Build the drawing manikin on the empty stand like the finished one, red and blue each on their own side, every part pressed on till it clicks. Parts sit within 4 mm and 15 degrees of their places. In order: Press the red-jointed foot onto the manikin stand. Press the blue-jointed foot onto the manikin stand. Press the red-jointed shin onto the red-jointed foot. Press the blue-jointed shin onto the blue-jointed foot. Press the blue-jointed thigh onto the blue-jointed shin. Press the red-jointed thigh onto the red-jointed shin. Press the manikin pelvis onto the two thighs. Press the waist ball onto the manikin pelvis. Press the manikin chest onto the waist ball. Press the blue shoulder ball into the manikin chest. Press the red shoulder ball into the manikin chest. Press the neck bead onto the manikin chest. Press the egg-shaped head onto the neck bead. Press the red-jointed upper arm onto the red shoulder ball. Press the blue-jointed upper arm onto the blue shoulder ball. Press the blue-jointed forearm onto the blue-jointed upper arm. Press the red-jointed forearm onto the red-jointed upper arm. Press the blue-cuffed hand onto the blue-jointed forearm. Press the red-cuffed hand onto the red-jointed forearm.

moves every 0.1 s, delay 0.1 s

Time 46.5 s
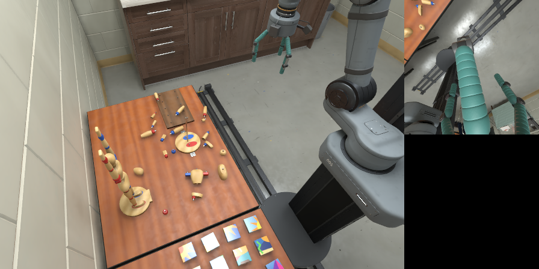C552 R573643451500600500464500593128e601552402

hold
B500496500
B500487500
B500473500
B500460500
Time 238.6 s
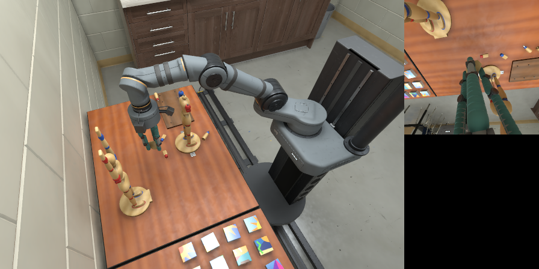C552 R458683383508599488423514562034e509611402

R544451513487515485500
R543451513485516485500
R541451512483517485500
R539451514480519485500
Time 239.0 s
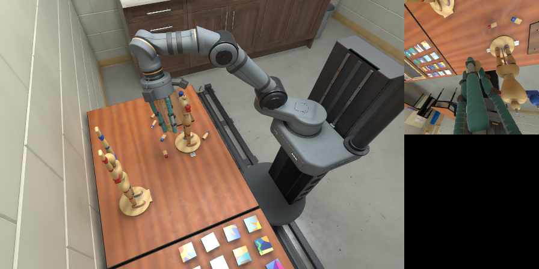C552 R476662388521591463445542572034e519600416

R535452516478520485500
R529456519476521486500
R521461523474521488500
R512468529473522490500
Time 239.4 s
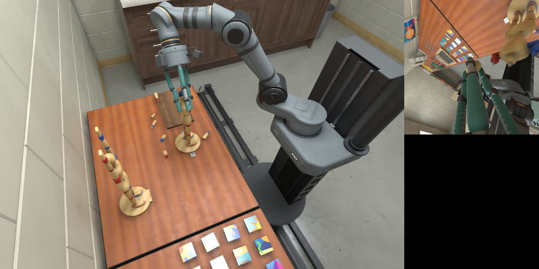C552 R488643395519568429477573564034e531594433

R503476536473522492500
R495486540473521494500
R490497543475520497500
R488507535480517498500
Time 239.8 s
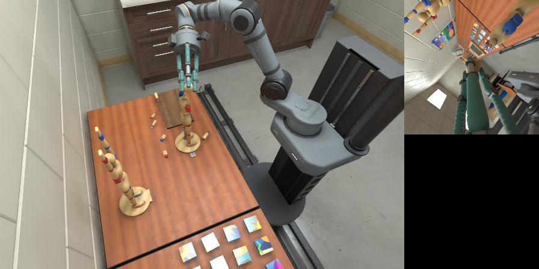C552 R488637412496534406499594534034e539596451

R489513519487512499500
R492513502493506500500e499507510
R495510493
R499506494
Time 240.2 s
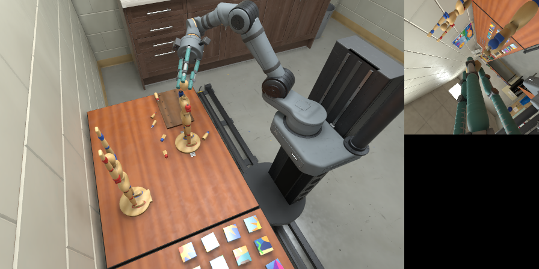C552 R484641416486520403503598520034e538600457

R500503496
R500501498
hold
hold
hold
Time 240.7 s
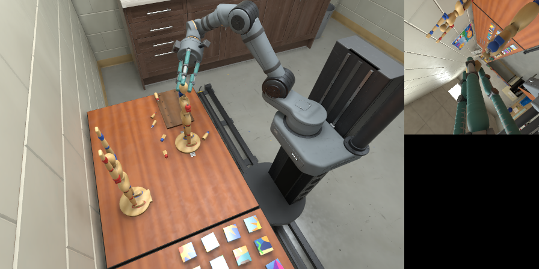C552 R484642415485521403503598521034e538600457

R500503499501500499500
R499505499501500498500
R499506499
R499505499
R500503500
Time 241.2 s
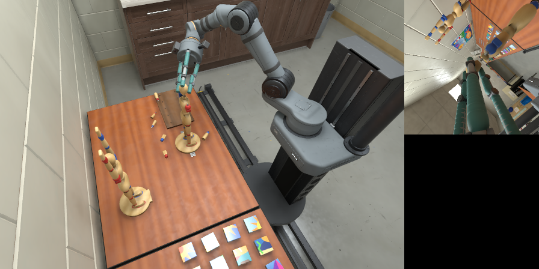C552 R484644414486522403505598522034e537600457

hold
hold
R500501500
hold
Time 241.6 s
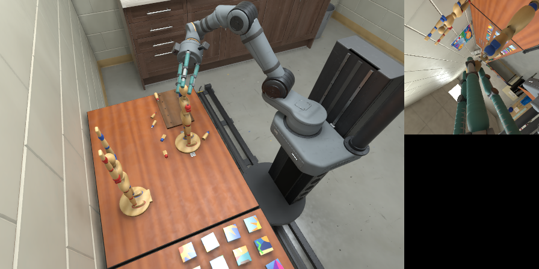C552 R484645414486522403505598521034e537600457

hold
R500502500
R500504500
R500505500
R500506500501500500500
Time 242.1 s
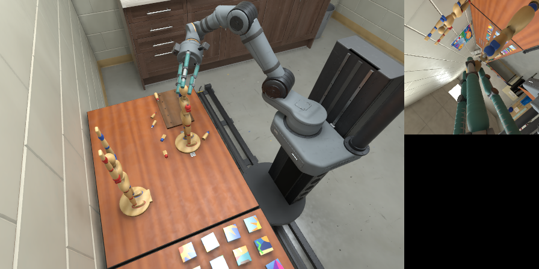C552 R484645414486521403504598521034e537601457

R500508500
R500509500502500499500
R499510500503500499500
R500512500
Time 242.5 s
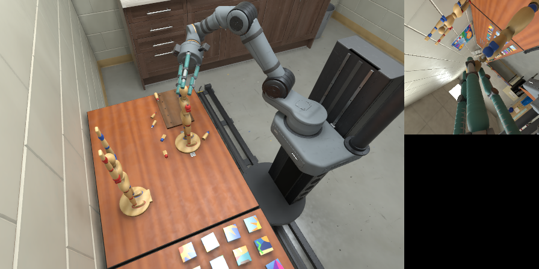C552 R484646414485521403505598521034e536601457

R500512500504499499500
R500510500
R500511501504499499500
R500511501
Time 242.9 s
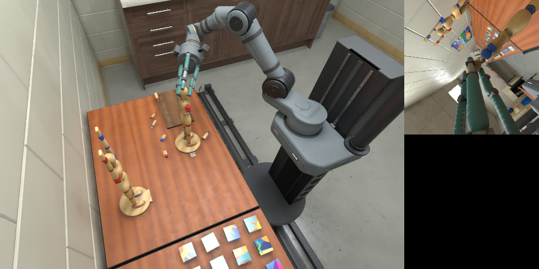C552 R484647414485522404505597522034e536601457

hold
hold
R500507501502499499500
R500503501501500500500
R500501501
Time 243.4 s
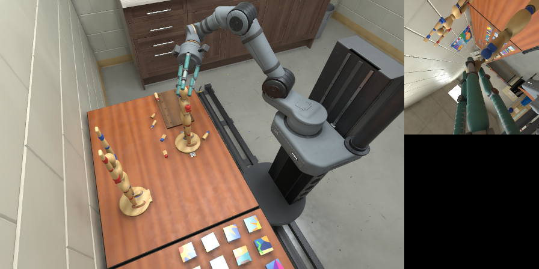C552 R484647414486522404505598522034e536601457

R500499500500500500500
hold
hold
hold
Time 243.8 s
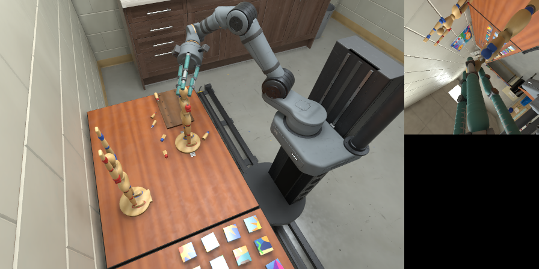C552 R484647414486522404505597522034e537601457

R500498500500500500514
hold
hold
hold
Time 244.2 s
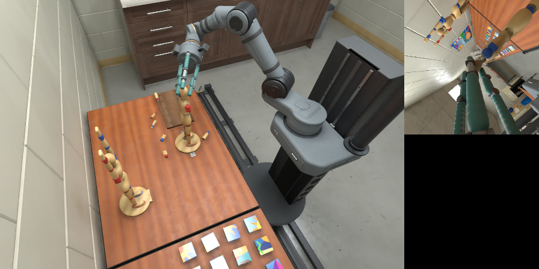C552 R484646414486522404505597522045e537600457

R500501501
R500500504
R501498508
R502495515
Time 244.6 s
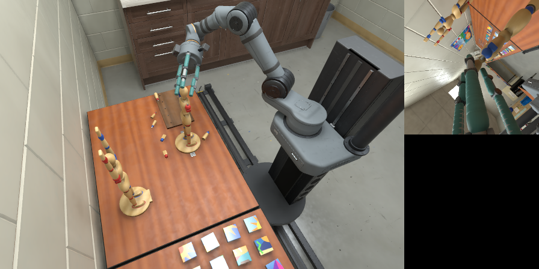C552 R484646415486522404505597522048e537601458

R503492521
R503492521
R503493515
R501495507
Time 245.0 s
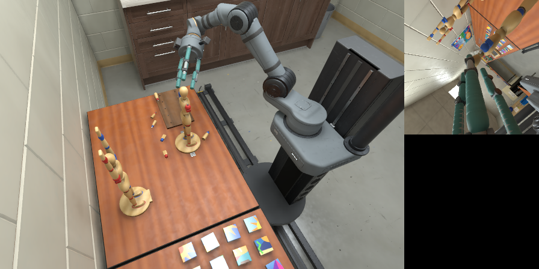C552 R485643423486522404505597522048e539602462

hold
hold
hold
hold
hold
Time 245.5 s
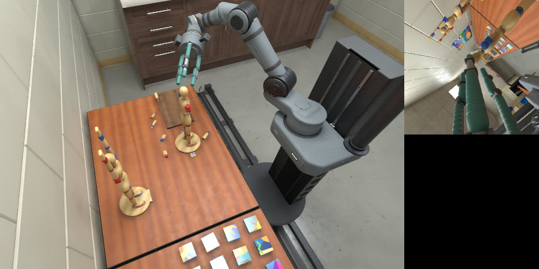C552 R485642424486522404505597522048e539603462

B500497500
B500491500
B500483500
B500475500
B500468500
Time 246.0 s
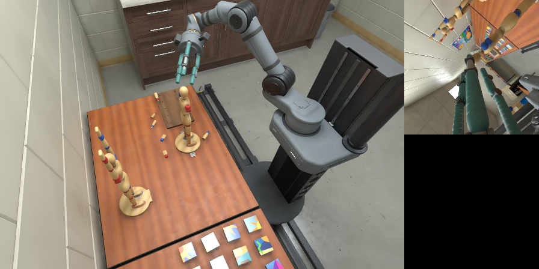C552 R484642429486522404505597522048e536603468

B500462500
B500457500
B500451500
B500446500
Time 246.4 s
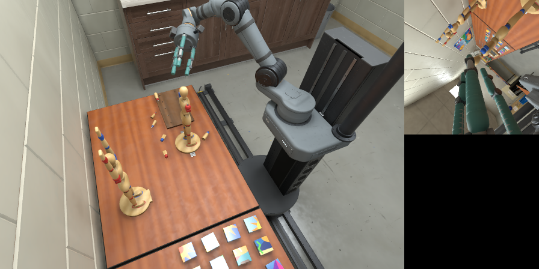C552 R477642445486522404505597522048e530603486

B500442500
B500438500
B500434500
B500431500
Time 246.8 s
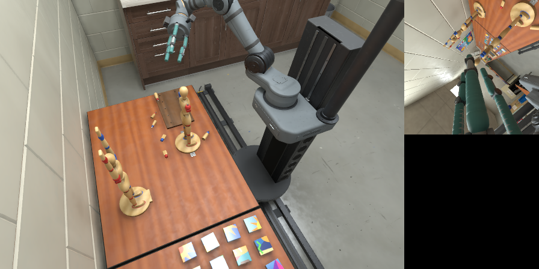C552 R468642469486522404505597522048e520603510

B500429500
B500428500
B501428500
B501428500
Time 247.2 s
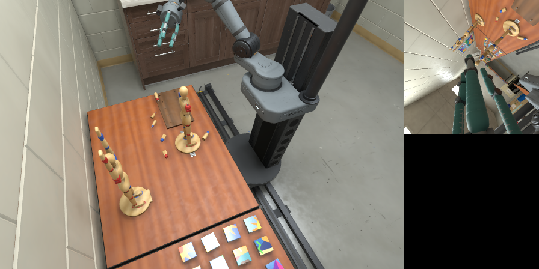C552 R457642498486522404505597522048e509603539

B500428500
B499429499
B500432499
B501435500
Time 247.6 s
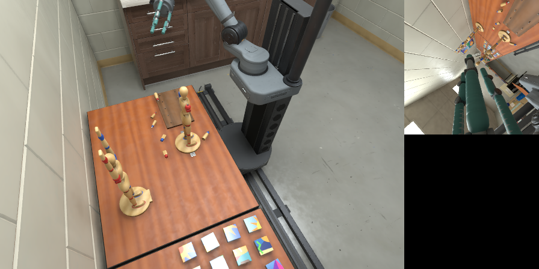C552 R446642527486522404505597522048e498603568

B500438500
B500442500
B500447500
B500453500
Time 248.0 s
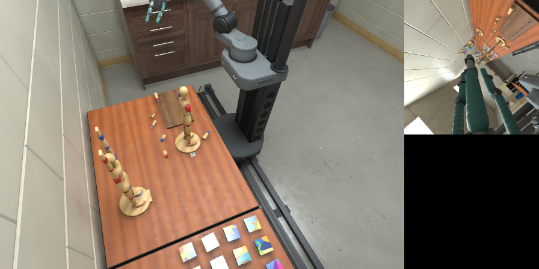C552 R436642552486522404505598522048e489603592

B500458500
B500464500
B500470500
B500477500
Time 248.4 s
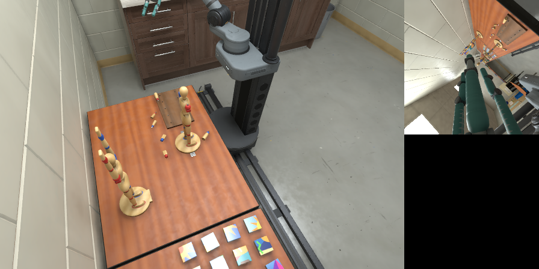C552 R430642568486522404505598522048e483603607

B500484500
B500492500
hold
hold
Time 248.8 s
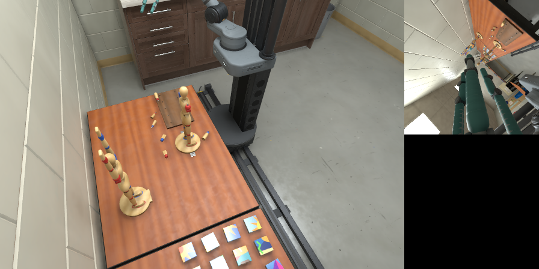C552 R428642573486522404505598522048e481603611

hold
hold
hold
hold
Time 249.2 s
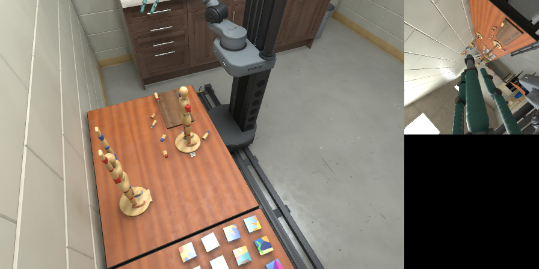C552 R428642573486522404505597522048e482603611

hold
R501505494503496500500
R503511486507491500500
R505520474512484501500
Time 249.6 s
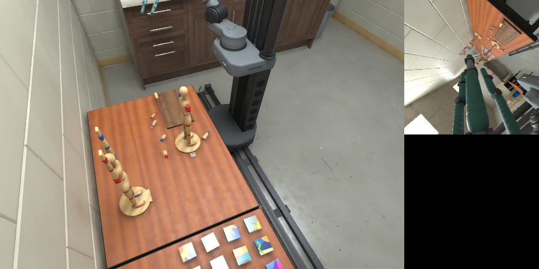C552 R429644570492527404503596527048e479603609

R506527466516479502500
R507532460519475503500
R508534458520472505500
R508534458519471507500
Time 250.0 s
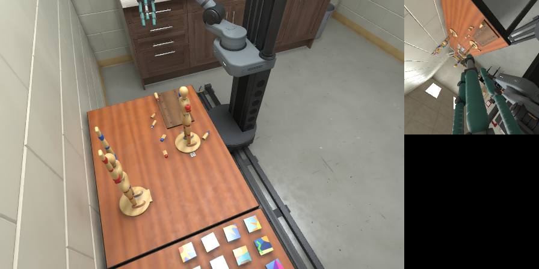C552 R432657554523551417485586549048e468605595

R507533459519472508500
R506533460518472510500
R506533460516471512500
R505533460514471513500
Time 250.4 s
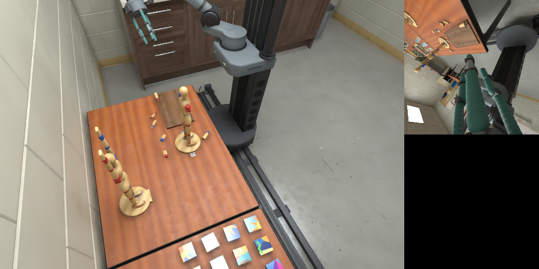C552 R434672537544574449451567555048e460606572

R505532461513471514500
R504531461512471515500
R504531461510471516500
R503530461508471517500
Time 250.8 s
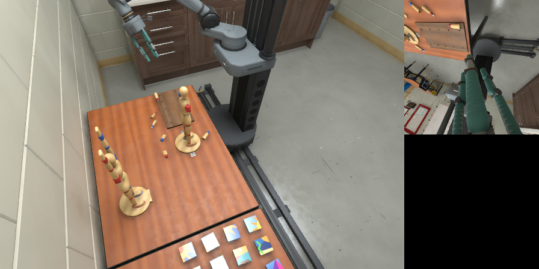C552 R436686520541590483418545536048e460605549

R502530462507471517500
R502530461505470517500
R502530461503470517500e518505465
R503529461501470517500e521507471
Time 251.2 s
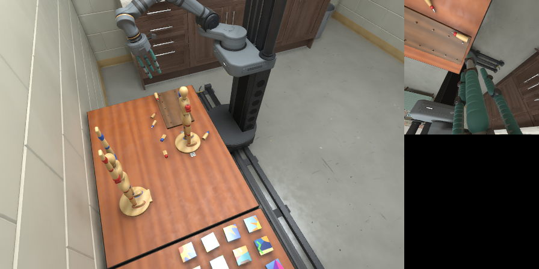C552 R436699503520598506402520497048e466606531

R502529464500472516500
R501529471500477513500
R500528480499484509500
R500522490499491505500
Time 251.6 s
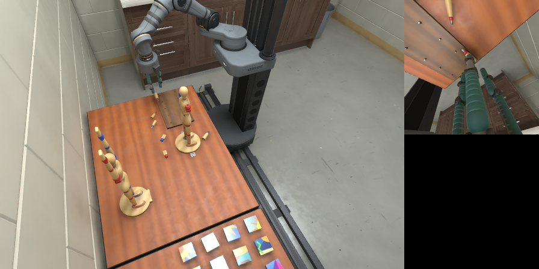C552 R437712490499600510407502463048e473610521

R499514498
R499507501
hold
hold
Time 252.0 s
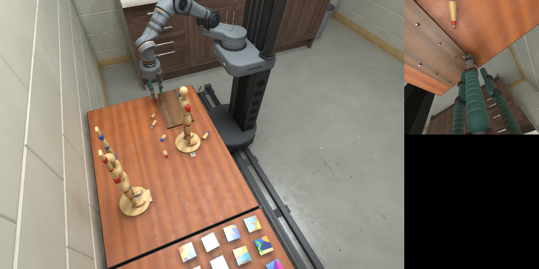C552 R437716489497600509408501460048e472612520

hold
hold
R500506500501500500500
R500512500502500501500
R500518501
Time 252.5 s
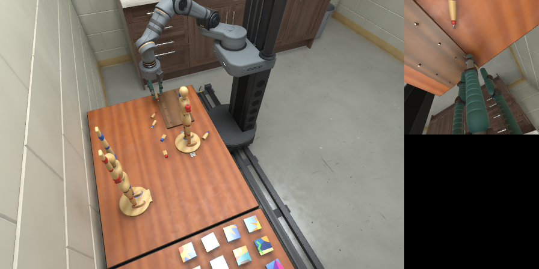C552 R437718489496599511408501460048e472613519

R500519501
R500515502
R499508501
R500503500
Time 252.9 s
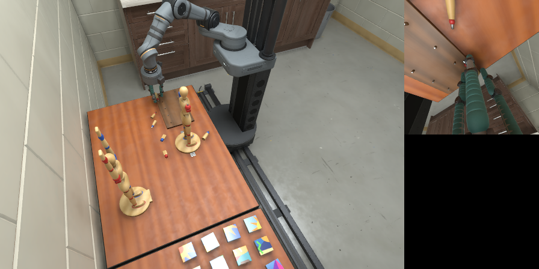C552 R437724490496599511408501460048e471616518

R500501500501500500500
hold
hold
hold
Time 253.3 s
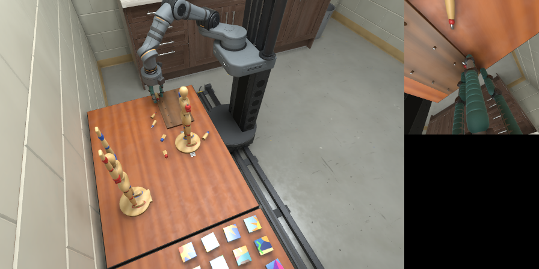C552 R437724490496599512408501460048e471617517

hold
hold
R500500500500500500460
R500500500500500500460
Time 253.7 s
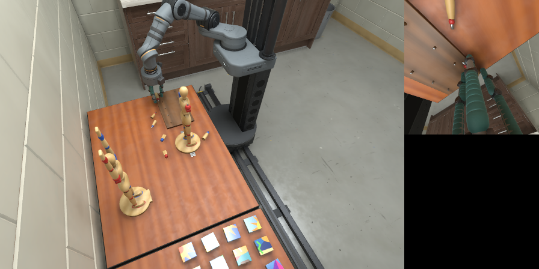C552 R437724490496599512408501460048e471617517

R500500500500500500460
R500500500500500500460
R500500501500500500463
hold
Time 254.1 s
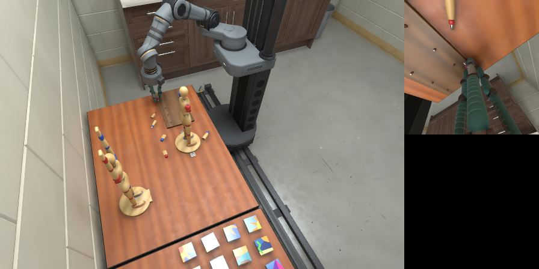C552 R437724490496599512408501460027e471617517

hold
hold
R500499500
R500497500
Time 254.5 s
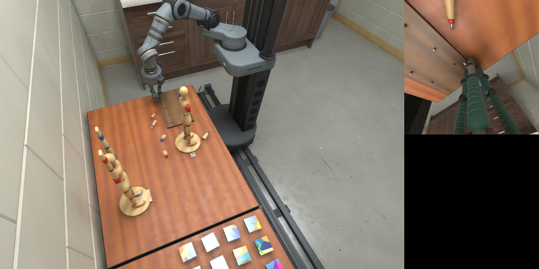C552 R437724490496599512408501460026e471616517

R500493500
R501485499
R503478499501501501500
R511472497503502503500
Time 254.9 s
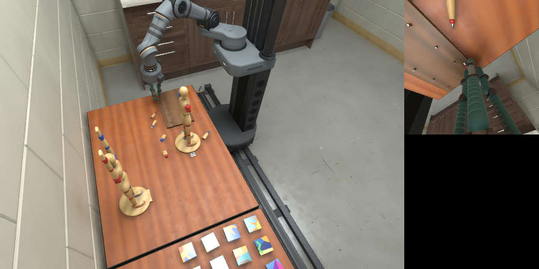C552 R437718489495599512408500461026e473613518

R522469493506504506500
R534467488509507511500
R542467483510509516500
R545467478509510521500
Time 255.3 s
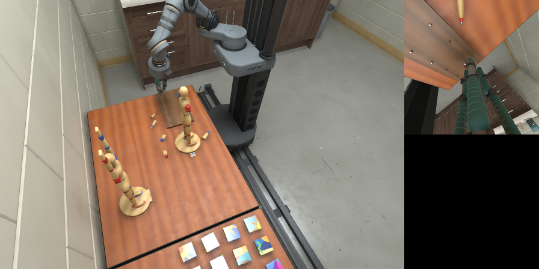C552 R450704485482596523406490469026e486604513

R544467475506511524500
R542466471502512527500
R539466469498513528500e544507471
R536466467493513529500e542509472
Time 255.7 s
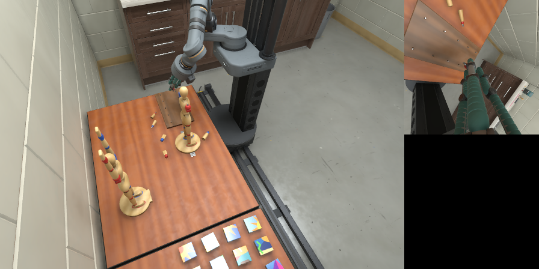C552 R467690472453582532412455484025e505603502

R533468466489512530500
R529469464485510529500
R526470463482510528500
R523471464479509526500
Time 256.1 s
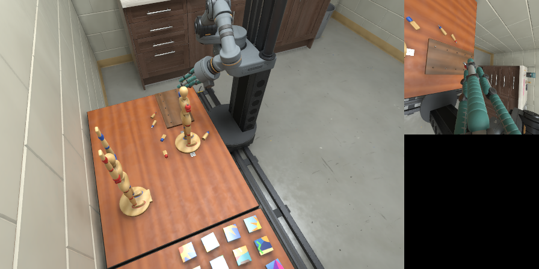C552 R480676457427563526437423510025e521606490

R521472463477507525500
R518472463474506523500
R516473463473505521500
R514474463471504519500
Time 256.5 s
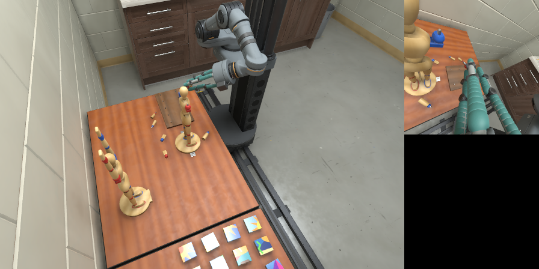C552 R488663441411543515468417545025e533611481

R512476462470502518500
R511476462469501516500e516517485
R510476463468500513500e513518486
R508476463467500511500
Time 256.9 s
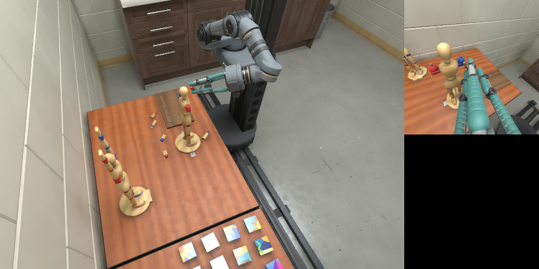C552 R492653425403525502487441579025e540617474

R507477462467499510500
R504480463468498509500
R499483466471497507500
R491490474478497505500
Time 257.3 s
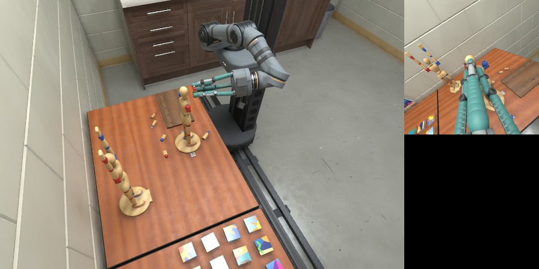C552 R494644410401511493491482598025e543624468

R486497482486497503500
R486501490493498502500
R490503496
R494503499
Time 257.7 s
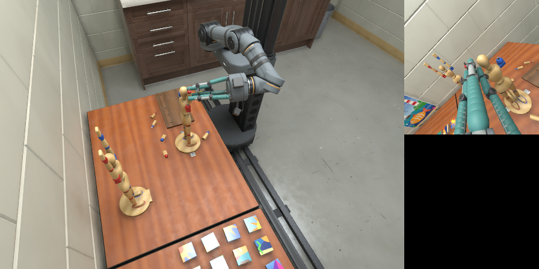C552 R489644405401507489489495599025e540628466

hold
hold
R500500500
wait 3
R499502500501500499500
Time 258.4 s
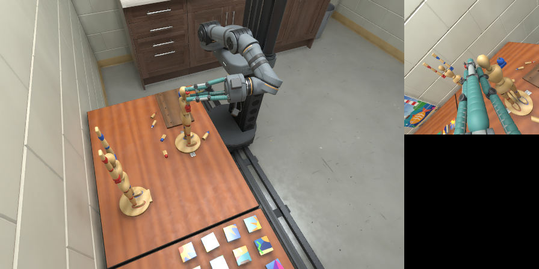C552 R488644405401507489488494599025e539628466

R498504499502500499500
R498505499
R500504500
R501503500
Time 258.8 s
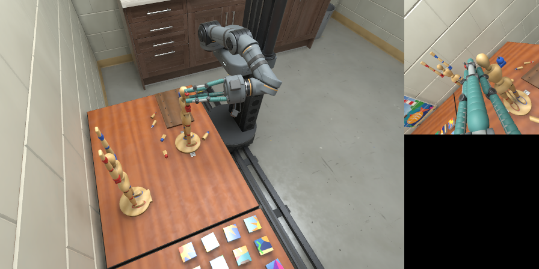C552 R487646404401508489488493599025e539628466

R500503500
hold
R500501500
hold
